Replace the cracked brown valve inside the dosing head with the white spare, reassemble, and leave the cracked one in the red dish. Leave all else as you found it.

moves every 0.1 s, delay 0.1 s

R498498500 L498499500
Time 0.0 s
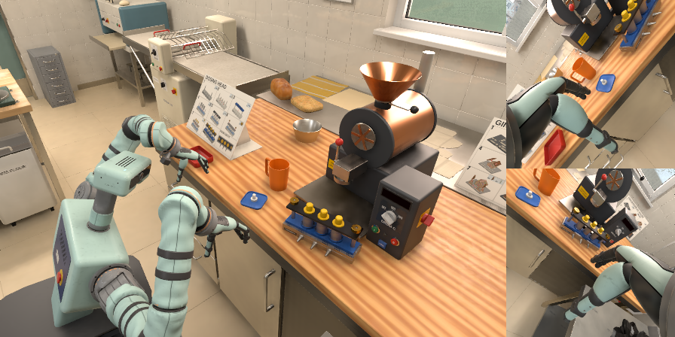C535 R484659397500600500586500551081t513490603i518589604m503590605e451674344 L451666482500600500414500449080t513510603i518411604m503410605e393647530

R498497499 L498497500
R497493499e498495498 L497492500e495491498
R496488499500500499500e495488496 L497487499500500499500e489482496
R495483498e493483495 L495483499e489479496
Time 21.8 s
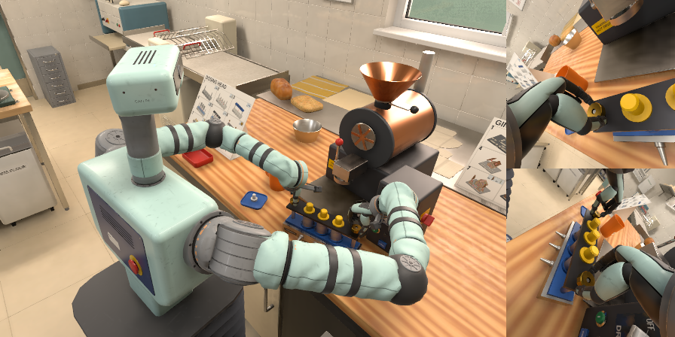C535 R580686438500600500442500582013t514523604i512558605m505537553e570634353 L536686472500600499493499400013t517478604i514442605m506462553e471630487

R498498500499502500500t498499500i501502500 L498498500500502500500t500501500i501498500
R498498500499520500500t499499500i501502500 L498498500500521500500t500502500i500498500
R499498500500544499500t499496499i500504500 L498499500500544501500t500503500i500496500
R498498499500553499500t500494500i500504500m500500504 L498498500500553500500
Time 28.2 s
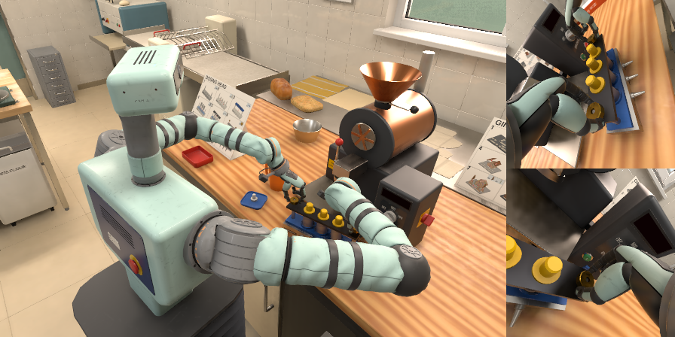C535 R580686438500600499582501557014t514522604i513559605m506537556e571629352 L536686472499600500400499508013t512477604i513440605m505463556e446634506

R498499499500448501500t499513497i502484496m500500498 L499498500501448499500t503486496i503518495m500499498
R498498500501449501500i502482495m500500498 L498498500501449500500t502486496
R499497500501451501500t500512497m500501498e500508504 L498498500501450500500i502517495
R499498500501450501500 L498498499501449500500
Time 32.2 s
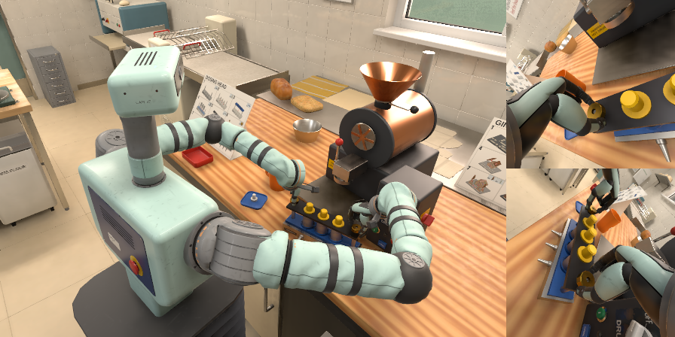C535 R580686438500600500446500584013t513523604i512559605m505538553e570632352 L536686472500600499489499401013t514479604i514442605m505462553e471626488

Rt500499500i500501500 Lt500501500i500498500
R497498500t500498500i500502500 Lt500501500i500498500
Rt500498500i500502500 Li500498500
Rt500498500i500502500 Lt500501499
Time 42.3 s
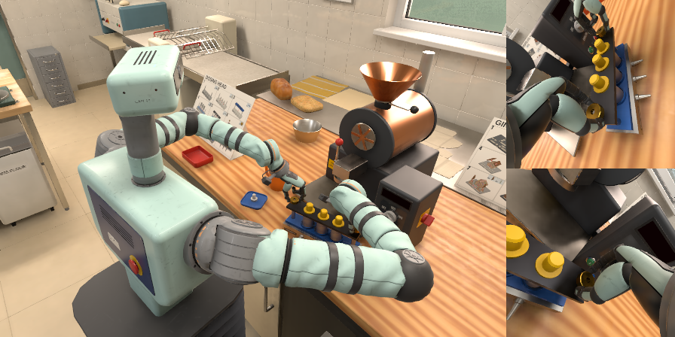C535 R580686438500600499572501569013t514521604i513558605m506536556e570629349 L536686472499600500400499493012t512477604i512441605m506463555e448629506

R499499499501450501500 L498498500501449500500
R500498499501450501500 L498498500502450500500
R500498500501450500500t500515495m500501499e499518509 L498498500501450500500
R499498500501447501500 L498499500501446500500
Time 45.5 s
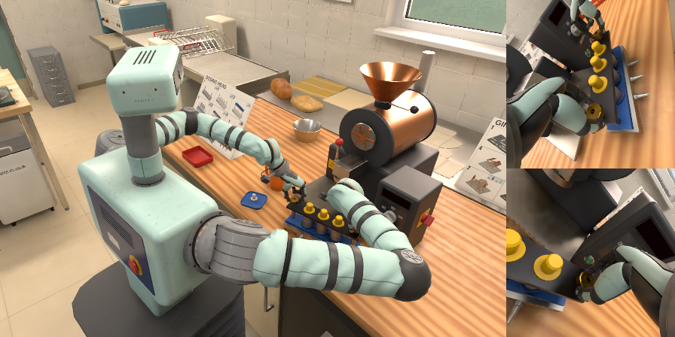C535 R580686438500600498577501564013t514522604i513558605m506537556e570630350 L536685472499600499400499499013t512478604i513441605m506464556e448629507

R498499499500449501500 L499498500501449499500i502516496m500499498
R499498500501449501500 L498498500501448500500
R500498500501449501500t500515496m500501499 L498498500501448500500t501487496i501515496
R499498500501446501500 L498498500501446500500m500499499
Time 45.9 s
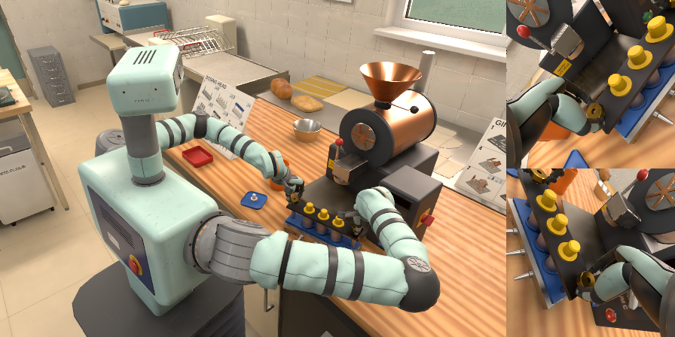C535 R580686438500600498509502600013t514522604i512558605m506537554e570627344 L536685472500600499430499429013t514478604i514441605m506463553e459628499

R498499500501446501500t499512497i502486496 L498498500501446501500t500489497i501512497
R498498500501464501500t500505499i501494499 L498498500502464501500t500496499i501504499
R498498500500486500500t500499500i500501500m500499501 Lt501500500i501499500m500501501
Ri500501500 Lt500501500i500498500
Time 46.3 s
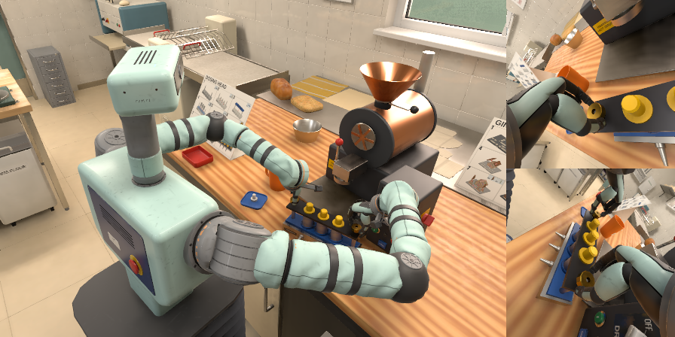C535 R580686438500600500442500581014t514522604i512559605m506538553e570633353 L536685472500600500494500400014t514479604i513442605m506462552e472623486

R497498500500503500500t499498500i500501500 L498498500500503500500t501501500i500498500
R498498500500523500500t499498500i500502500 L499498500500523500500t500502500i500498500
R499499500499545500500t500497500 L499499500499545500500i500498500
R498498500500552500500i500502500 L497499500499552499500i500499500
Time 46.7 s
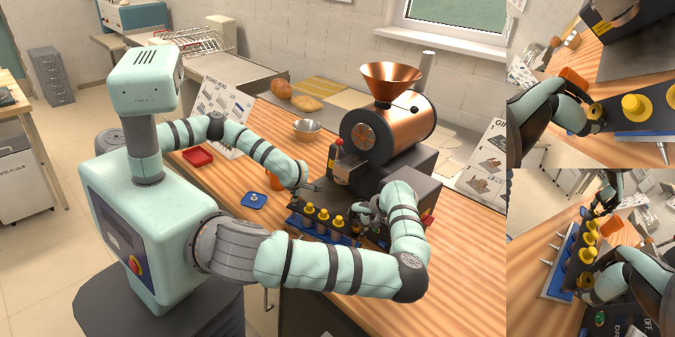C535 R580686438500600499453501588017t514519604i512561605m506537554e570632351 L536685472499600500480500402017t514481604i514439605m506463553e470625489

R497497500501551499500 L497498500500551499500t500502500m500500502
R497497500501549499500t500498500m500500504 L498498500500550499500t499502500m500500505
R498498501501550500500t499498500m500500505 L499499500499551499500i499500500m500500505
R500498501501552499500m500500505 L499499500499552499500
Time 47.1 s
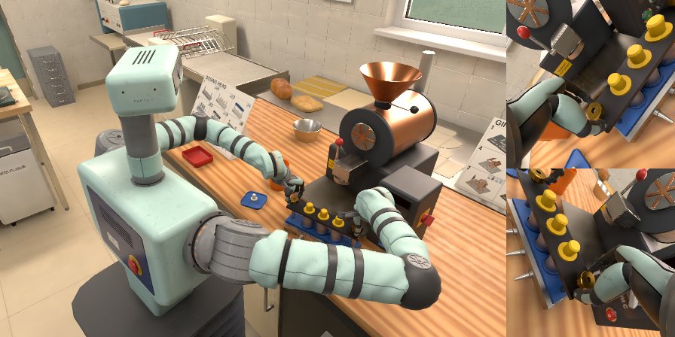C535 R579686438500600498528502596020t514517604i512563605m506537555e570625344 L535685472499600500417499444019t514483604i514438605m506463555e455631501

R500498501501553499500m499500505 L499498500499553499500
R499498501500553499500 L499498501499554499500
R498498500499554498500 L499498501499553499500
R498497500499552498500t500501500i501498500m500500501 L499497501499552499500t499499500m500500504
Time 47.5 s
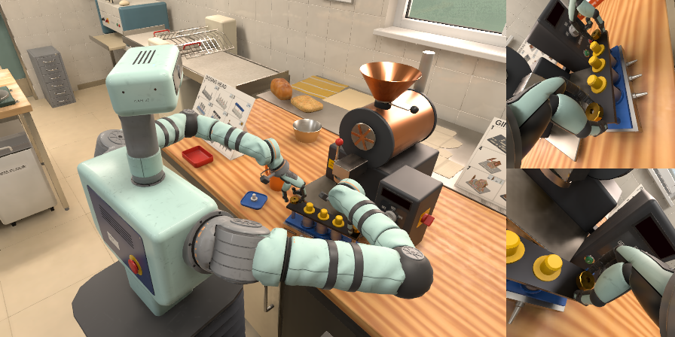C535 R580686438498600500588502547021t513516604i512563605m505536561e571629354 L535686472498600501402498520020t513483604i512437605m506463559e447631507

R499497501499535498500t500507500i501492500 L499497500499535499500t499494500i500499500
R499498500t500506500 L500498499499514499500t499497500i500501500
Rt500506499i500495499 L499498499t501495499i501506499m499500500
Rt501511497i501491497m500500498 Lt501490498i501513498m500500497
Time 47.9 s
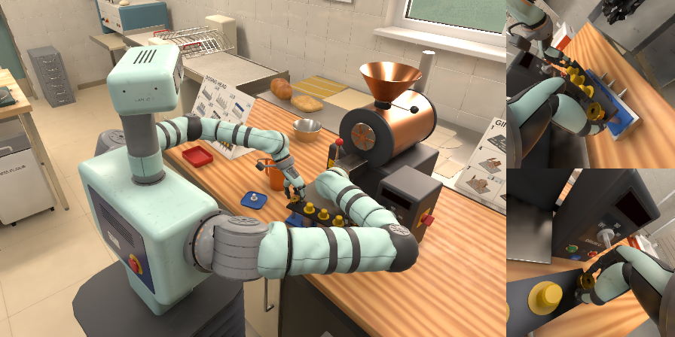C535 R580686439500600500600500497016t513519604i513558606m505536562e570629366 L536685472500600500425499566017t512480604i512437605m506463562e449634505

R498498499500500500500t501516496i502485495m500500497 Lt500498500i500499500m499500500
R499498500500499500500 L499499499499498500500t500498500i500503500m500500501
R499498500500483500500t501516496i502484495m500500497e502499485 L498499500500482500500t501491498i502509498m500500499
R499498499500462500500m500500497 L498499500501462500500t501484496i502516496m500500497
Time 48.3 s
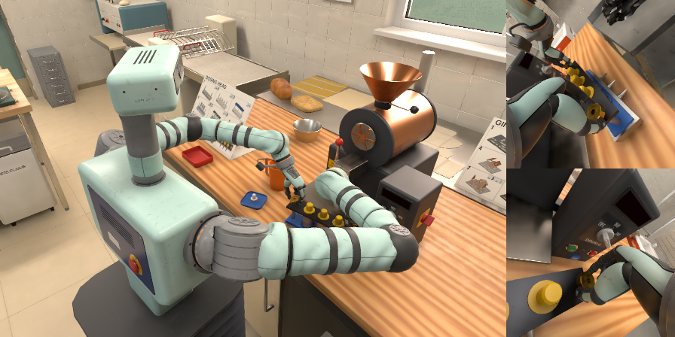C535 R580686438500600500600500498013t513521604i514557605m505536559e570629366 L536685472499600500424500565015t513479604i513439605m505463562e449634505

R499498499500452500500t501514496i501486496 L498498499500452500500i502516496e496485505
R499498499501449500500t501516496i502484496m500500497 L498498498500449499500t502485496i502517496m500500497e502499499
R499498499501448501500 L499498499500449499500
R498498499500448501500m500500498 L499498500500449499500m500500497
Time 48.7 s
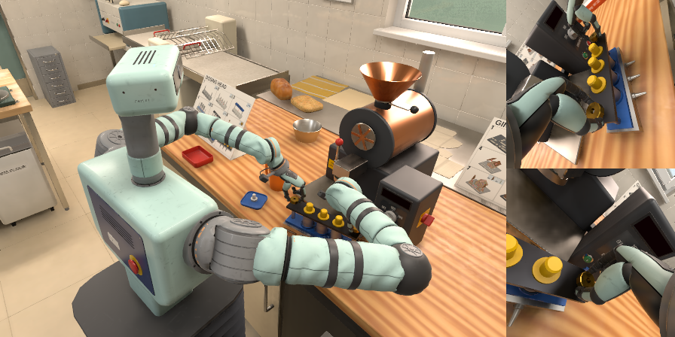C535 R580686438500600499580501560013t514521604i513557605m505536556e571628351 L535685472499600500400499505012t511476604i514440605m505463559e447629507

R498499499501448500500i502483495m500501498 L499498500501449500500i501517495
R499498499501450500500 L499498500501449500500
R500498500501451501500e500510505 L499498500501450500500t503485495m500500498
R500499500501449501500 L498498500501449501500
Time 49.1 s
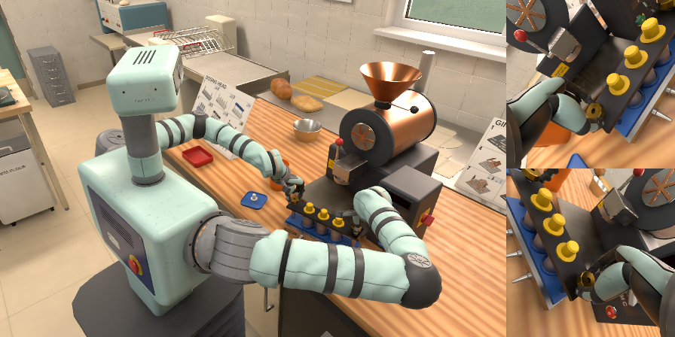C535 R579686438501600498515502599013t514522604i513558605m505537554e570625344 L536685472500600499426499433012t512477604i514441605m505463556e458629500

R499499500501445501500 L498499500501445501500
R498498500501455501500t499507498i501491498 L499498500502456501500t500492498i500508498
R498498501501478501500t500499500i500499500 L498497500502480501500t499500500i500499500m500500501
Ri500501500 L497497500501495500500t499500500
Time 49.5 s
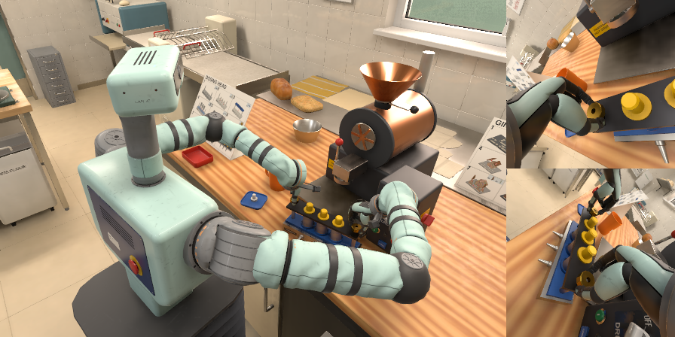C535 R580685438500600500444500583013t514522604i513559605m505537553e570633353 L536685472500600499491499400013t513478604i514442605m505463554e472624487

Rt500498500i500501500 L497498501t500501500i500498500
Ri500502500 Lt500501500i500498500
Rt500498500i501503500 Lt500502500i500497500
Rt500497500i500503500 Lt500502500i500499500
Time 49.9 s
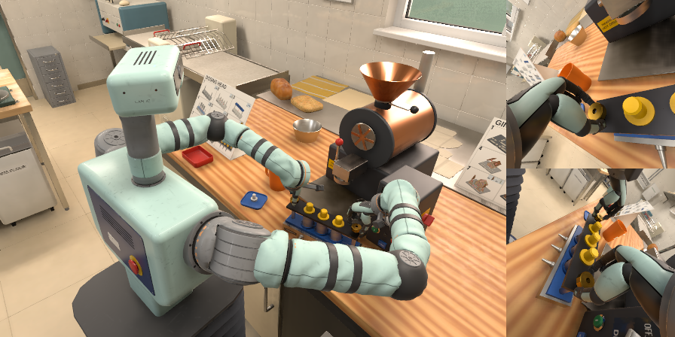C535 R580685438500600500440500580017t515519604i513560606m505537553e570633354 L536685472500600500495500400016t512480604i514439605m505463555e472623486

Li500501500
R499498500499514499500t499498500m500499503 L499498500500514500500i500501500
R499498499499538499500m500500505 L498498499499537500500t500502500m500500503
R498498499500551499500t499499500m500500505 L497499499499550500500t500502500i499499500m500500504
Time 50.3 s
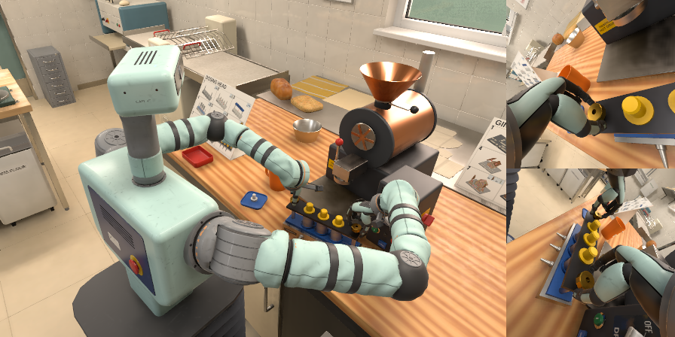C535 R580686438500600499447501585021t514517604i513563605m505537554e570632352 L536685472500600500486500401018t512482604i514439605m505463555e471624488

R496497500501551499500t499499500m500500505e499485482 L497498500500552499500m500500505e465514530
R496497500501549500500m500500504 L498498501500551499500m500500504
R498498500501550500500m500500503 L499499500499550499500t500501500i500499500m500500503
R500499501501551499500m500500502 L499499500499550500500
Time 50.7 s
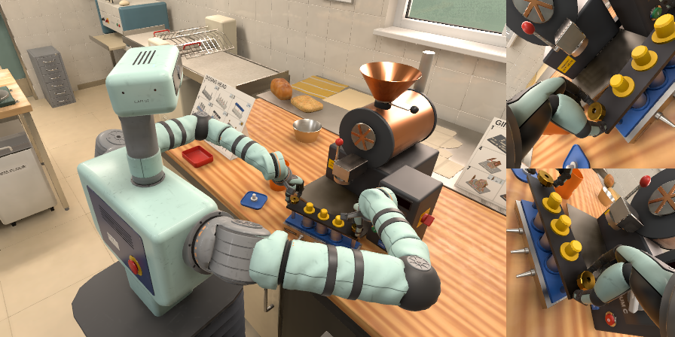C535 R579685438500600498521502598021t513516604i513563605m505537560e570626344 L535685472499600500421500438020t512484604i513437605m505463560e457630501

R500498501501552499500 L499499500499552500500
R499497500500553499500 L499499501499553499500
R499497500499553498500 L499498501499553499500
R498498501499553498500 L499497501499553499500
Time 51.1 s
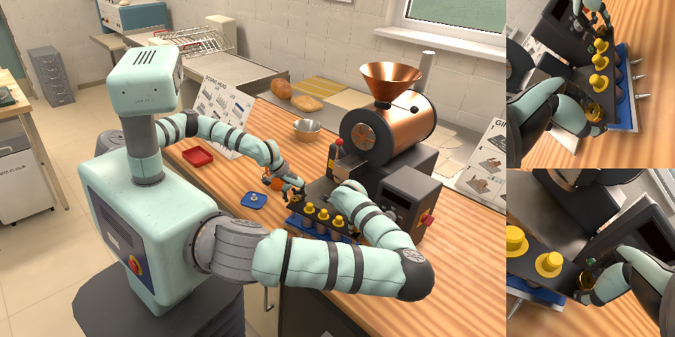C535 R580686438498600500585501553022t513516604i513563605m505537562e571629352 L535686472498600501401498512021t512484604i513437605m505463562e447631507

R499498501499543498500t500505500i500495500 L500497500498543499500t501495500i500504500m500500501
R499498500499521499500t500510500i500489500 L500498499498522499500t501490500i500510500
Rt500503500i500496500 Lt500497500i500502500
Rt500508498i501492498m500500498 Lt501494499i501506499m500500498
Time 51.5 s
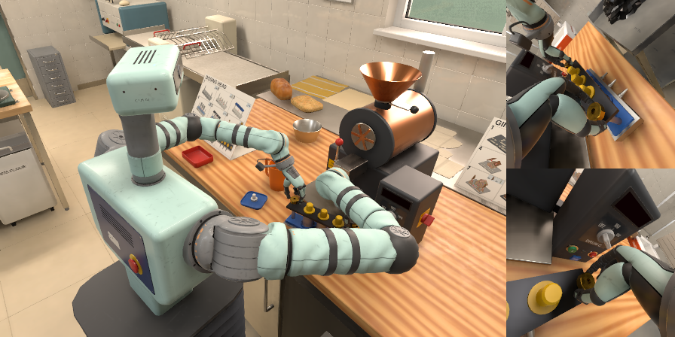C535 R580686439500600500600501498016t513519604i513559606m505537562e570630366 L536685472500600500425500566016t513480604i513439605m505464562e449634505

Rt501515496i502487495m500500497 Lt501489497i502512497m500500497
Rt501517495i502484494 Lt501485496i502516496
R499498499500490500500t501518495i502483495m500500497 L498498500500490500500m500500497
R498498499500470500500 L498498500500469500500t501484495i502517495m500500497
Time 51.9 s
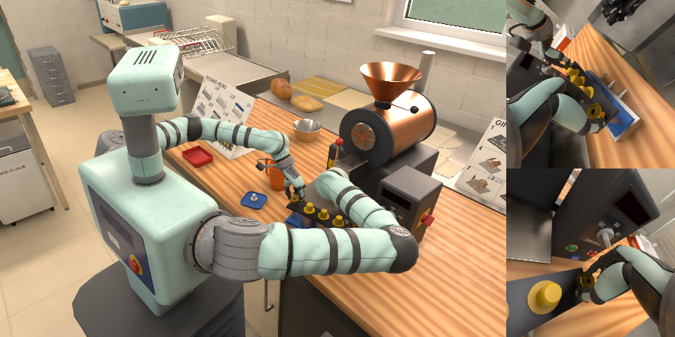C535 R580686438500600500600500497014t513521604i514557605m505537560e570630366 L536685472500600500425500566013t513478604i513441605m505463560e449634505

R498498499500455500500m500500497 L498498499500454500500
R499498499500450500500t500517495 L498498499500450500500m500500497e500493501
R499498499501449500500 L498499499500449500500t503484496
R499498500501448500500t500516496m500500498 L498498500500449499500
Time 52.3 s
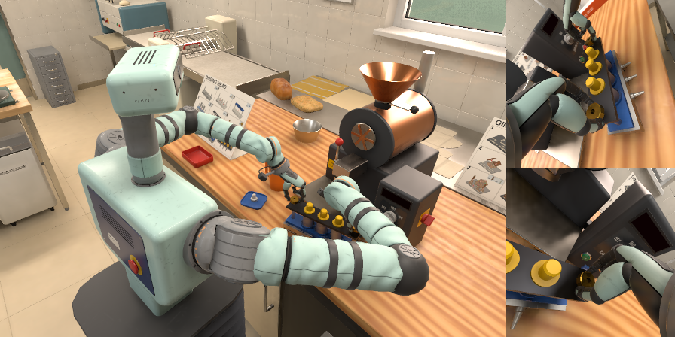C535 R580686438499600499585501553013t514522604i514558605m505537557e570630353 L536685472499600500401499513012t511477604i513441605m505463557e447629507

R499498499500448500500 L498498500501449499500t504485496m500500498
R499498499501448501500 L499499500501448500500
R500498500501449501500m500500498 L499498500501448500500
R500498500501449500500e500517512 L498498500501448500500m500499499
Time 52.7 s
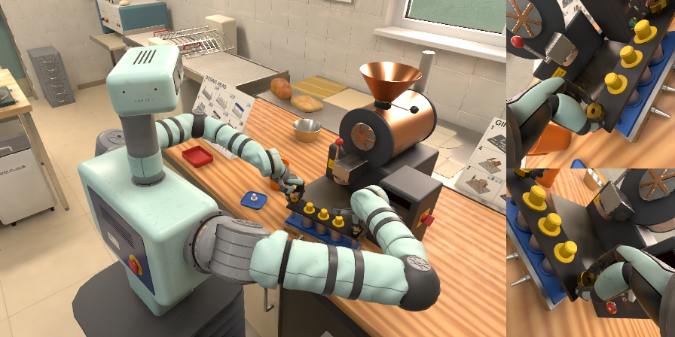C535 R579686438500600498522502598013t514522604i514558605m505537555e570626344 L536685472500600499421499439012t513477604i514441605m505463554e456629501

R499498500501445501500 L498499500501445501500
R498498500501449501500t499510497i501488497 L498498500501450501500t501490497i501511497
R498498501501471501500t500502499i500497499m500500501 L499498500501472500500t500497500i500502500m500501500
Rt500499500i500501500 L498498500501492500500t499500500i500499500m500501501
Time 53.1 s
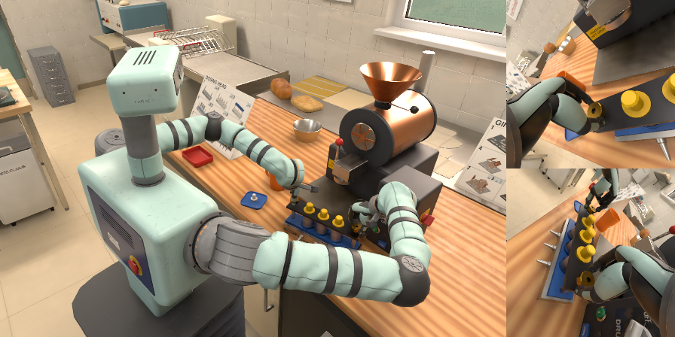C535 R580685438500600500446501584013t514522604i514559606m505537553e570634352 L536685472500600499488499401013t514478604i514442605m505462553e471624488

Rt500498500 Lt501501500i500498500
R498498500500507500500t500498500i501502500 L498498500500508500500t501501500i500498500
R499498500500530499500t500498500i501502500 L499499500500530500500t500502500i500497500
R499498500499549499500t500497500i500504500 L498499500500548500500t500503500i500497500
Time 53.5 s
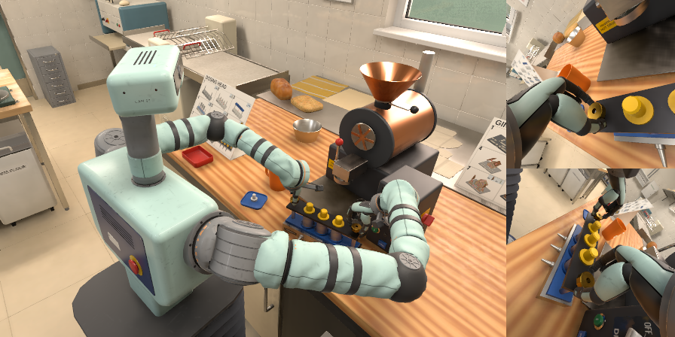C535 R580685438500600500444500583017t515519604i514560606m505537554e570634353 L536685472500600500490500400016t514480605i513439605m505463554e472624487

R497498500500553500500 L497498500500553500500i500498500
R496498500501552500500t499497500i499501500m500500502 L497498501500553499500t500503500i500501500m500500502e465510528
R497498500501551499500m500500505 L498499501500552499500t499502500i499501500m500500505
R499498500501551499500m500500505 L499499500499552500500t499502500m500500505
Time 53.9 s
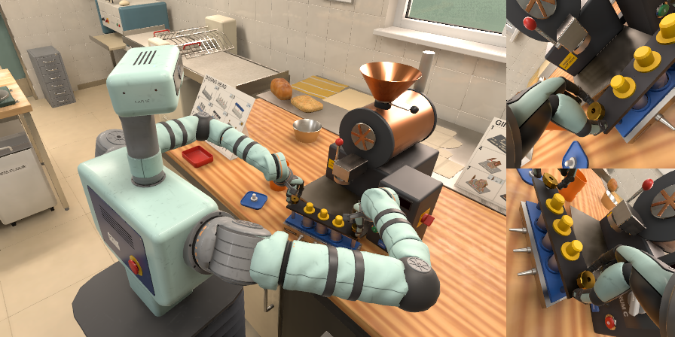C535 R580686438500600498517502599021t515517604i514564606m505537555e570627344 L535685472499600500425499434020t514483605i513437605m505463555e458630500

R500498501501552499500t499500500m500500505 L499498500499552500500m500500505
R500498501500553499500t499500500m500500504 L499498501499553499500
R499497500500553499500 L499498501499553499500
R498497500500553498500 L499498501499553499500
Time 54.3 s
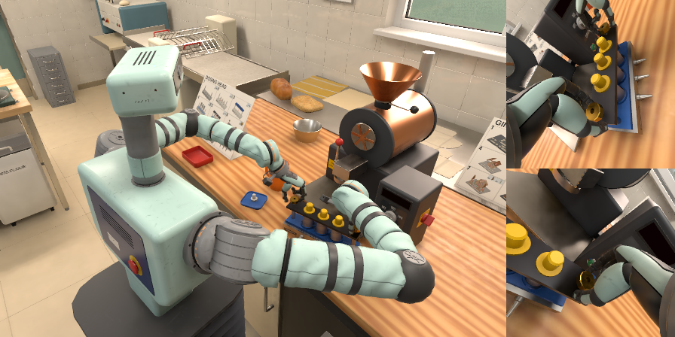C535 R580686438498600500582502557022t513516604i513563606m505537561e571629351 L535685471498600501400498508021t513484605i512437605m505464561e447630507

R498498500499546498500t500504500i500496500 L500497500498547499500t500496500i500504500m500500502
R498498501499526498500t500509500i500490500 L500497499498527499500t500490500i500509500
R498498500499508499500t500502500i500497500 L499498499t500497500i501502500m500500501
Rt500508498i500492498m500500499 Lt500493498i501507498m500500499
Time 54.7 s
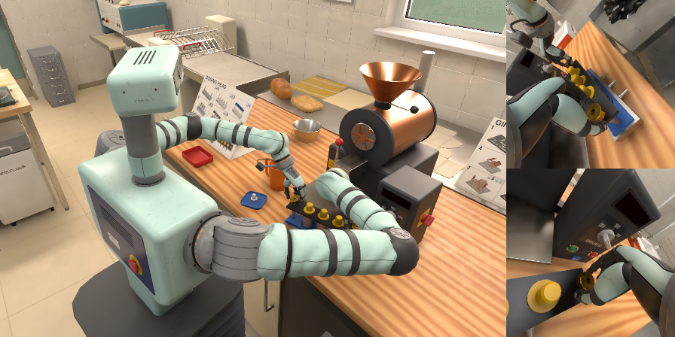C535 R580685439500600501600500498017t513519604i513560606m505537562e570630365 L536685472500600500424500566016t513481605i512440605m505464562e449633505

Rt501514496i502487496m500500497 Lt501488496i502513496m500500497
Rt501517496i502483495 Lt501485495i502517495
R499498499500494500500t501516496m500500497 L498498499500493500500t501486496m500500497
R499498499500474500500t501517496i502483495m500500497 L498498499500474500500t501485496i502517495m500500497
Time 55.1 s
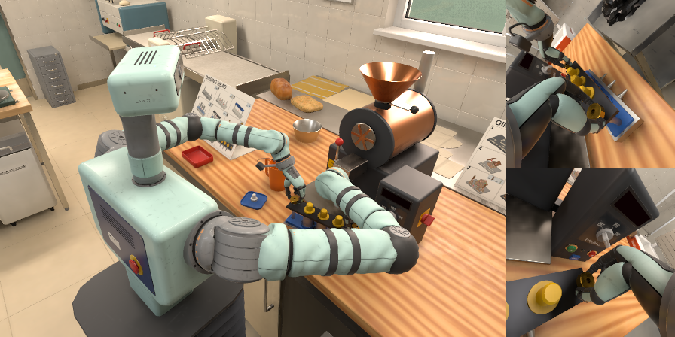C535 R580685438500600500600500497014t513521604i514558605m505537560e570630366 L536685472500600500425500566013t513478604i513441605m505464560e449634505

R499498499500457500500t501517495 L498498500501457500500e494484506
R499498499500450500500m500500497 L498498499500451500500m500500497
R499498499500448500500 L498499499500449499500e505501497
R498498500501448500500 L498498500500448499500
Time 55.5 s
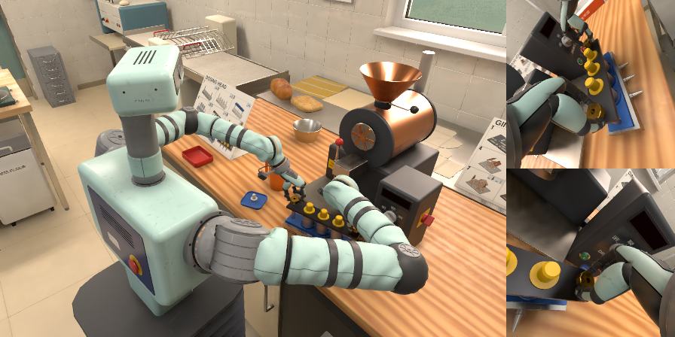C535 R580685438500600499587501550013t514521604i514557605m505537557e570630353 L536685472499600500401499517012t512477604i512441605m505464557e447628507

R498499500501447501500t499516496m500500498 L498498500500447499500t503486496m500500498
R499498499501447501500 L498498500501447500500
R499498499501448500500 L498498500501447500500
R499498500501448500500m500501498 L498498500502447500500i503517496m500499499
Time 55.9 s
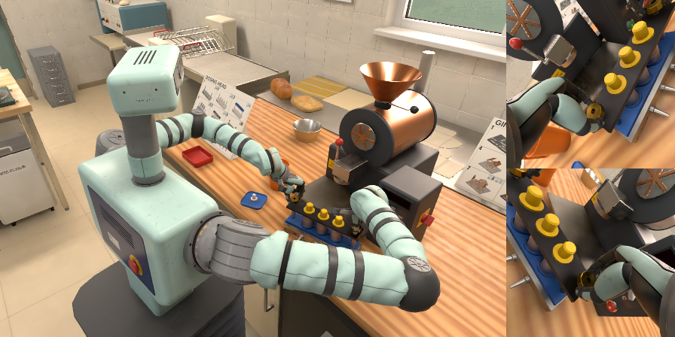C535 R579685438500600498524502597013t514522604i514558605m505537554e570627344 L536685472500600498419499441012t513477604i512441605m505464554e456629501

R499498500500445501500 L498498500502445501500
R499498500501448501500t500511497i501488497m500500499 L499498500501449501500t500490497i502511497
R499498501501469501500t500503499i500496499m500499501 L499498500501469500500t500497499i500503499m500501500
R498498501500490501500t500499500i500501500 Lt499500500i499499500
